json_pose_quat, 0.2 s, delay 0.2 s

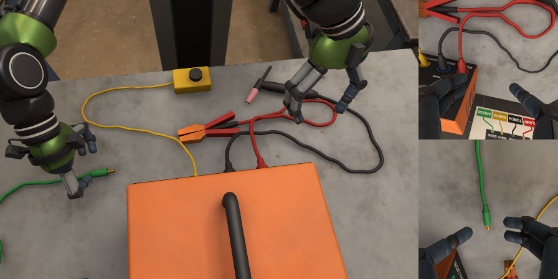R 431 -262 48, 0 16 -99, -100 -4 0, 45, tips 0 -32 129, 12 30 131, -12 30 130. L 422 174 174, 42 -6 -90, -8 99 -10, 70, tips 0 44 145, 12 -43 145, -12 -43 145. Base. Camera 641 -65 617, -39 8 -92, 14 99 3
{"right": {"position": [0.431, -0.262, 0.048], "rotation": [0.056, -0.718, 0.692, 0.055], "gripper": 0.045, "thumb": [0.000, -0.032, 0.129], "index": [0.012, 0.030, 0.131], "middle": [-0.012, 0.030, 0.130]}, "left": {"position": [0.422, 0.174, 0.174], "rotation": [0.215, -0.049, 0.975, -0.040], "gripper": 0.070, "thumb": [0.000, 0.044, 0.145], "index": [0.012, -0.043, 0.145], "middle": [-0.012, -0.043, 0.145]}, "base": [0.000, 0.000, 0.000]}

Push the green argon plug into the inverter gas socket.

{"right": {"position": [0.435, -0.261, 0.015], "rotation": [0.056, -0.718, 0.691, 0.055], "gripper": 0.034, "thumb": [0.000, -0.027, 0.129], "index": [0.012, 0.025, 0.131], "middle": [-0.012, 0.025, 0.130]}, "left": {"position": [0.422, 0.173, 0.174], "index": [0.012, -0.043, 0.146]}}
